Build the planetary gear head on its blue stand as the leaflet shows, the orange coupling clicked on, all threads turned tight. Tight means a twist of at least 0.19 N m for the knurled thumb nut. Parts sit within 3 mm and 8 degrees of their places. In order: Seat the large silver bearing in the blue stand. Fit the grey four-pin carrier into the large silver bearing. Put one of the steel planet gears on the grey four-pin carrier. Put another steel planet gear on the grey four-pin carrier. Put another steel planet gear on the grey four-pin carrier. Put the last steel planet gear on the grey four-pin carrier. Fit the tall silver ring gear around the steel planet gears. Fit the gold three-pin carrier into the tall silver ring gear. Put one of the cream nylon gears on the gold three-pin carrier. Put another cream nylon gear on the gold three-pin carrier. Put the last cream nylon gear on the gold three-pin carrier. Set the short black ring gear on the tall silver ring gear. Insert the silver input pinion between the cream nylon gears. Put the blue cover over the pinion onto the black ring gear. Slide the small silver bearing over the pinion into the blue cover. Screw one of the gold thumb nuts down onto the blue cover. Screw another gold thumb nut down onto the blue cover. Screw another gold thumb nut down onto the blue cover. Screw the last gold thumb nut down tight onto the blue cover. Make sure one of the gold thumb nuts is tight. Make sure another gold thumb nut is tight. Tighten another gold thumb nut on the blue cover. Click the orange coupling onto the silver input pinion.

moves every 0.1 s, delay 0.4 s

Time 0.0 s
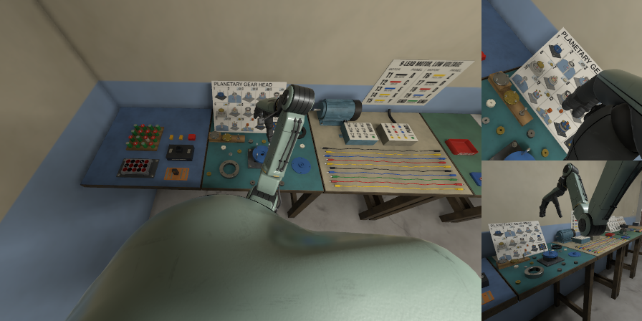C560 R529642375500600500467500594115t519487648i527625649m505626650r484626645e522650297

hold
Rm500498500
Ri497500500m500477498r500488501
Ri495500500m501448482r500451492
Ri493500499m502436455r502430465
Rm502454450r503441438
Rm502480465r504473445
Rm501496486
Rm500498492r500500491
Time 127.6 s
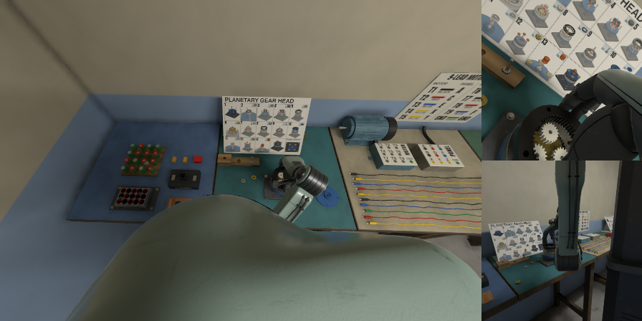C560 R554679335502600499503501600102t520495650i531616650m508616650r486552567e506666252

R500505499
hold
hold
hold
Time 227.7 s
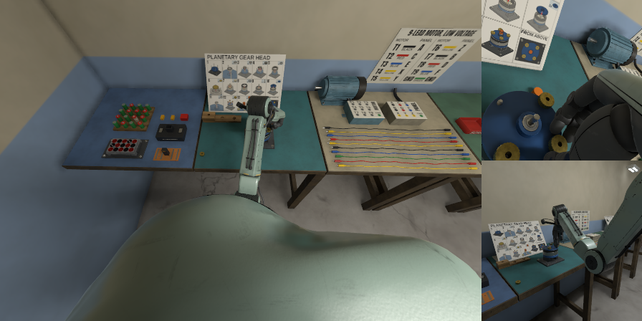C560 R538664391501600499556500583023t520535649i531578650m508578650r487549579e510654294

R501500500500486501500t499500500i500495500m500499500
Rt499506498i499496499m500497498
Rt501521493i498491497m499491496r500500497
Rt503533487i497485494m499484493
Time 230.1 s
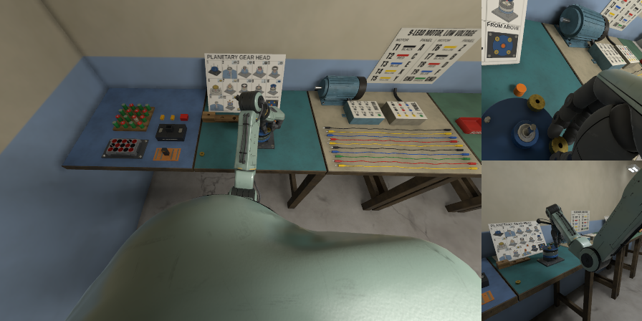C560 R538664391501600500584500555015t513538648i531569649m507575650r486550568e506651298

Rt505498501i499505501m501501500r500499507
Rr500499506
Rm500499500
Rt501501500r500500503
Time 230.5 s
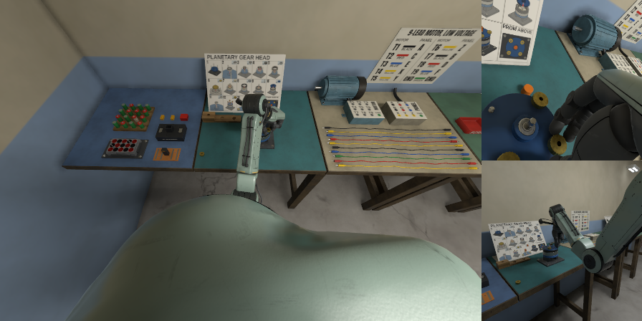C560 R538664391500600500577500563026t515533648i531577649m507580650r487550571e507653296

hold
Rr500500501
hold
hold
hold
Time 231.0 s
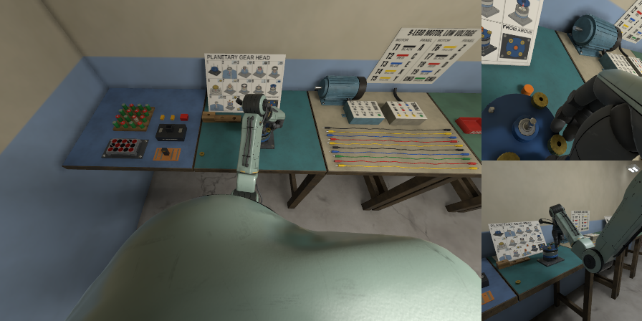C560 R538664391500600500577500563028t519532649i531580650m508580650r487549579e507653296

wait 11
R500492500
R499484500t500498500i500502500m500502500
R493479498500499500500t500496500i500504500m500504500
R483479496500498500500i500503500
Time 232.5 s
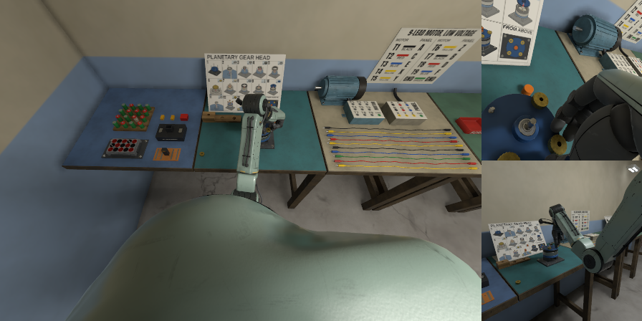C560 R538664391500600500577500563028t519533649i531580650m508580650r487548580e507653296

R469486493500496500500
R457495491500495500500
R451503490500494500500
R449509489499494500500
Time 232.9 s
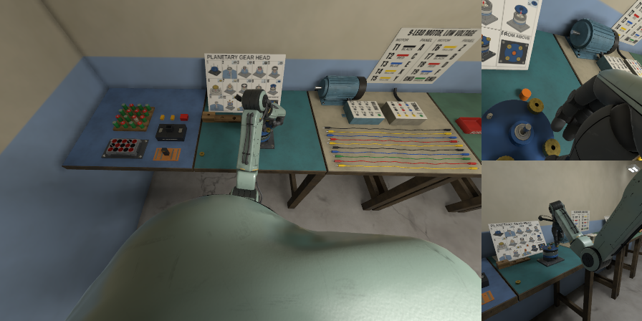C560 R536657390500600500577500564033t519530649i531583650m508583650r487548580e506651299

R450513489499494501500
R451515489500494501500
R452516490500494501500
R452518490499495500500
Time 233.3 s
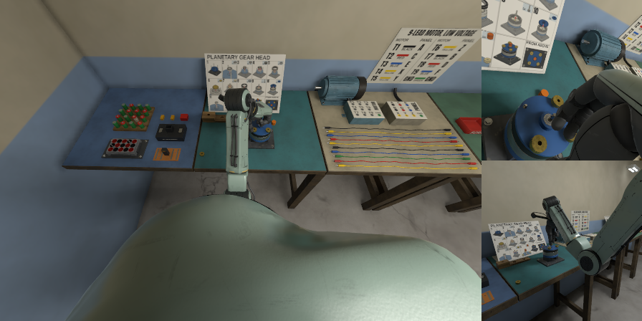C560 R517655386501600501571499570035t519529649i531583650m508584650r487548580e498654295

R452519490499495500500
R452519490500494501500
R453519489500494501500
R453520489500494501500
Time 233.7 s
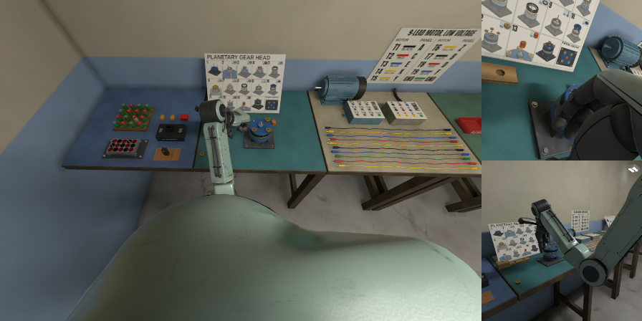C560 R498661382500600501566499575035t519529649i531583650m508584650r487548580e493656289

R455520490500494501500
R458520491500495501500
R469515494500496501500
R481509496
